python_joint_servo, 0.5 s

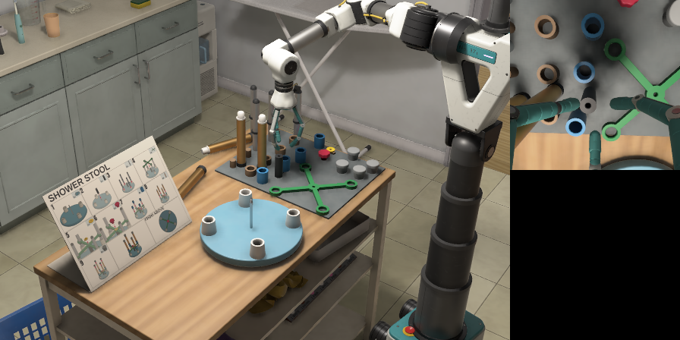R joints 107 120 -125 105 -104 73 97, 201 -577 140, 0 1 -100, 30 95 1, 45, tips 0 -29 199, 25 14 199, -25 15 200. Torso joints 541. Base. Camera 1700 924 1383, -57 -62 -54, -74 67 0
arm.servo_j([1.865, 2.100, -2.175, 1.841, -1.813, 1.280, 1.697])
arm.gripper.move(0.045)
arm.move_thumb(0.000, -0.029, 0.199)
arm.move_index(0.025, 0.014, 0.199)
arm.move_middle(-0.025, 0.015, 0.200)
torso.move(0.541)
base.move(0.000, 0.000, 0.000)

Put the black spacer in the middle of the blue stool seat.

arm.servo_j([1.905, 2.064, -2.259, 1.780, -1.820, 1.223, 1.733])
arm.gripper.move(0.046)
arm.move_thumb(0.000, -0.029, 0.200)
arm.move_index(0.026, 0.014, 0.199)
